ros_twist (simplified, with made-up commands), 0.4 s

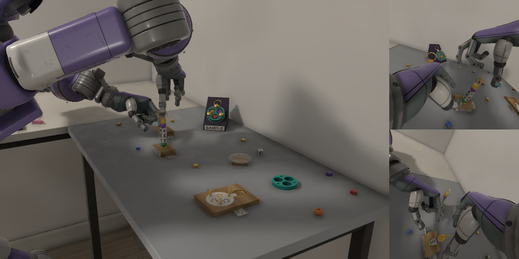R 511 -8 924, 0 0 -100, 68 74 0, 66, tips 9 -19 120, 19 31 93, 4 93 125, -10 40 66. L 473 24 865, 16 -80 -57, -98 -20 0, 20, tips 15 -23 125, 16 -71 125, 6 -43 74, -10 -40 66. Base. Camera 98 -922 1214, 45 83 -34, 88 -47 0

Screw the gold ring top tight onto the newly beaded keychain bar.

right_twist: {linear: {x: 0.000, y: 0.000, z: 0.000}, angular: {x: 0.00, y: 0.00, z: 0.00}}
right_gripper: {position: 0.066}
right_thumb: {thumb_x: 0.000, thumb_y: 0.000, thumb_z: 0.000}
right_index: {index_x: 0.000, index_y: 0.000, index_z: 0.000}
right_middle: {middle_x: 0.000, middle_y: 0.000, middle_z: 0.000}
right_ring: {ring_x: 0.000, ring_y: 0.000, ring_z: 0.000}
left_twist: {linear: {x: 0.020, y: -0.101, z: -0.023}, angular: {x: 0.00, y: 0.00, z: 0.00}}
left_gripper: {position: 0.020}
left_thumb: {thumb_x: 0.000, thumb_y: 0.000, thumb_z: 0.000}
left_index: {index_x: 0.000, index_y: 0.000, index_z: 0.000}
left_middle: {middle_x: 0.000, middle_y: 0.000, middle_z: 0.000}
left_ring: {ring_x: 0.000, ring_y: 0.000, ring_z: 0.000}
cmd_vel: {linear: {x: 0.000, y: 0.000}, angular: {z: 0.000}}
